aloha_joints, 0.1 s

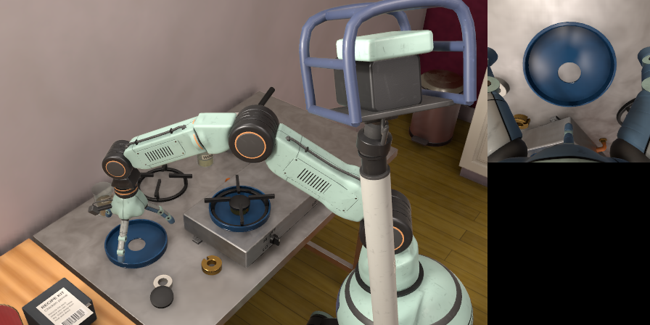R joints -15 40 64 -3 65 89, 584 159 49, 0 0 -100, 29 -96 0, 142, tips 0 -104 131, 90 51 133, -89 51 133. Torso joints 163. Base. Camera -163 1000 1137, 35 -71 -62, -90 -44 -1
[-0.262, 0.702, 1.125, -0.055, 1.130, 1.559, 1.00, 0.000, -0.104, 0.131, 0.090, 0.051, 0.133, -0.089, 0.051, 0.133, 0.163, 0.000, 0.000, 0.000]

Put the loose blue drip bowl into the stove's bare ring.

[-0.258, 0.730, 1.136, -0.056, 1.089, 1.555, 1.00, 0.000, -0.101, 0.134, 0.087, 0.050, 0.134, -0.087, 0.050, 0.134, 0.163, 0.000, 0.000, 0.000]
